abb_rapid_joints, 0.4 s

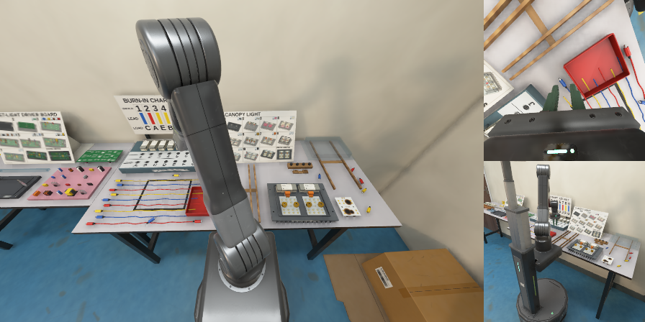R joints -33 30 107 -1 43 -27, 419 154 122, 1 -1 -100, -88 48 -1, 22. Torso joints 465. Base. Head 0 45. Camera -87 1 709, 71 0 -71, 0 -100 0
MoveAbsJ [-33.2,30.3,106.6,-1.2,43.2,-27.3], vmax, fine, tool0;
g_MoveTo 21.8;
Set_torso [465.0];
Set_base [0.0,0.0,0.0];
Set_head [-0.1,44.9];

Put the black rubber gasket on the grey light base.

MoveAbsJ [-50.0,31.1,105.3,-0.4,43.7,-25.3], vmax, fine, tool0;
Set_base [0.0,0.1,0.0];
